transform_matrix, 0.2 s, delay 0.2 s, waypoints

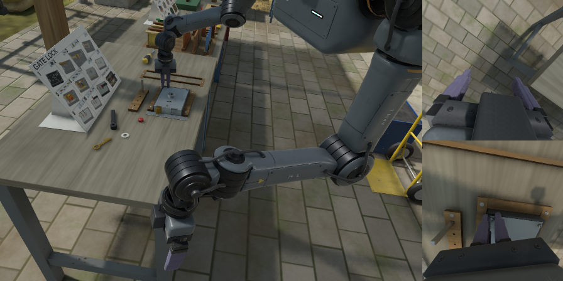R 272 -632 49, 0 0 -100, -99 11 0, 14. L 440 253 179, 18 0 -98, 0 -100 0, 94. Base. Camera 507 589 761, -29 -71 -64, -95 30 10
right matrix: -0.110 -0.994 0.000 0.272 -0.994 0.110 -0.002 -0.632 0.002 0.000 -1.000 0.049; gripper: 0.014
left matrix: 0.985 0.000 0.175 0.440 0.001 -1.000 -0.003 0.253 0.175 0.003 -0.985 0.179; gripper: 0.094
base: 0.000 0.000 0.000

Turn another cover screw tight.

right matrix: 0.612 -0.791 0.004 0.273 -0.791 -0.612 0.000 -0.632 0.002 -0.003 -1.000 0.049
left matrix: 0.986 0.000 0.165 0.440 0.000 -1.000 0.001 0.253 0.165 -0.001 -0.986 0.179
